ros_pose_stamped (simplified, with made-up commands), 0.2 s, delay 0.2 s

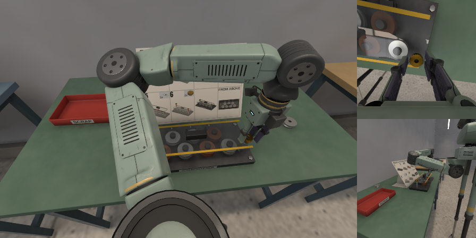R 474 -266 107, 0 0 -100, 15 -99 0, 38. Base. Head -7 49. Camera 234 -9 496, 66 -8 -75, -12 -99 0
pose: {position: {x: 0.4739, y: -0.2659, z: 0.1068}, orientation: {x: 0.997, y: 0.076, z: 0.002, w: 0.000}}
gripper: {position: 0.0380}
base: {forward: 0.0000, left: 0.0000, turn_left: 0.000}
head: {pan: -0.120, tilt: 0.848}

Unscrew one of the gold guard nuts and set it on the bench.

pose: {position: {x: 0.4739, y: -0.2652, z: 0.1069}, orientation: {x: 0.925, y: -0.380, z: 0.001, w: -0.001}}
base: {forward: -0.0001, left: 0.0000, turn_left: 0.000}
